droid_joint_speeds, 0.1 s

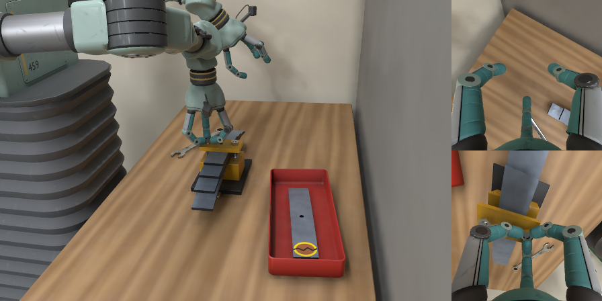R joints 95 -1 -108 91 -110 85 78, 434 88 932, 0 1 -100, -98 20 0, 12, tips 0 -15 132, 13 7 132, -11 7 132. L joints 97 74 -100 127 -157 95 0, 498 418 1040, 57 25 -78, 75 -55 37, 80, tips 0 48 147, 41 -24 147, -41 -24 147. Torso joints 410. Base. Camera 698 -824 1368, -21 87 -44, 98 21 -4

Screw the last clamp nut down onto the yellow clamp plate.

[-0.11, 0.07, 0.17, 0.07, -0.25, 0.22, 1.95, 1.00, 0.000, 0.000, 0.000, 0.000, 0.000, 0.000, 0.000, 0.000, 0.000, 0.00, 0.00, 0.00, 0.00, 0.00, 0.00, 0.00, 0.44, 0.000, 0.000, 0.000, 0.000, 0.000, 0.000, 0.000, 0.000, 0.000, 0.000, 0.000, 0.000, 0.00]
